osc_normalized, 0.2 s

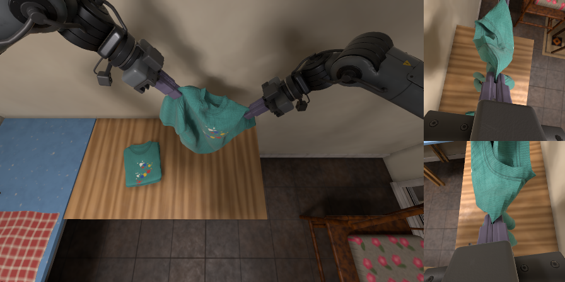R 511 -115 487, -11 70 -70, 99 14 -1, 3. L 512 95 586, 0 -56 -83, -100 0 0, 4. Base. Head 0 66. Camera 220 0 925, 41 0 -91, 0 -100 0

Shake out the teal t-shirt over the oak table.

[-0.020, -0.023, 0.138, -0.158, -0.016, -0.065, 1.00, -0.023, 0.048, -0.046, 0.073, -0.001, 0.001, 1.00, 0.000, 0.000, 0.000, 0.000, 0.000]
